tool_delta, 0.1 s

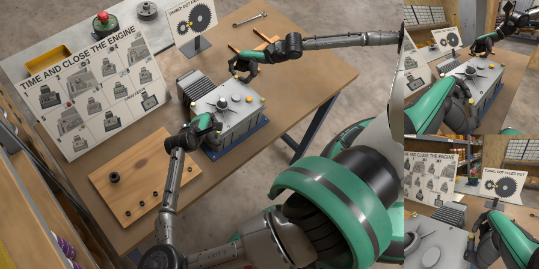R 121 926 754, -42 83 -38, -66 1 75, 9, tips 17 31 106, 17 65 108, 7 45 63, -10 42 56, -22 42 51. L 57 926 539, 57 82 7, 13 -1 -99, 11, tips 17 -28 107, 18 -65 107, 6 -44 74, -10 -41 69, -22 -39 60. Base. Camera 1926, 0 87 50, 100 0 0

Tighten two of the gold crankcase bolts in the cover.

R499501499501501497499t500500501i500500500m500499500r500500500l500500500 L499500502512500483501t500499500i500500501m500500500r500500498l500500500 B500500500
